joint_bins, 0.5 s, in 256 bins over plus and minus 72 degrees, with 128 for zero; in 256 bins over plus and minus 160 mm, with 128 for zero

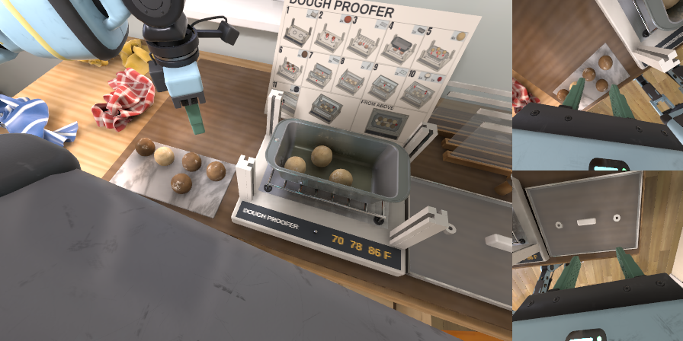R joints 108 77 -68 114 93 -100 26, 432 -411 214, 10 2 -100, 18 -98 0, 66. L joints 114 59 -79 121 96 -99 14, 419 265 189, 0 -1 -100, -75 -66 1, 46. Torso joints 427. Base. Head 24 57. Camera 167 29 503, 50 22 -84, 40 -91 0

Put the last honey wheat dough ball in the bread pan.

128 128 128 128 128 128 128 152 115 159 128 131 119 138 92 106 128 128 128 128 128 128
